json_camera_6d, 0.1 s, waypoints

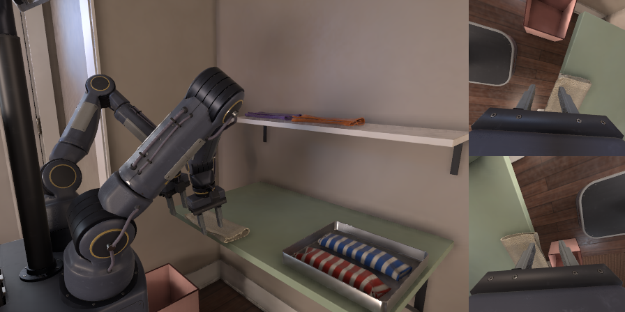R -71 224 938, 14 93 33, -85 29 -45, 47. L -202 192 1086, 14 93 33, 62 -34 71, 47. Base. Camera 489, -1 -98 -22
{"right": {"position": [-0.071, 0.224, 0.938], "rotation": [0.513, 0.213, -0.831, -0.846, 0.287, -0.449], "gripper": 0.047}, "left": {"position": [-0.202, 0.192, 1.086], "rotation": [-0.775, -0.108, 0.622, 0.617, -0.343, 0.709], "gripper": 0.047}, "base": [0.000, 0.000, 0.000]}

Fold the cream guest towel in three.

{"right": {"position": [-0.071, 0.224, 0.937], "rotation": [0.514, 0.218, -0.829, -0.843, 0.308, -0.442], "gripper": 0.047}, "left": {"position": [-0.203, 0.192, 1.086], "rotation": [-0.769, -0.102, 0.631, 0.620, -0.360, 0.697], "gripper": 0.050}, "base": [0.000, 0.000, 0.000]}
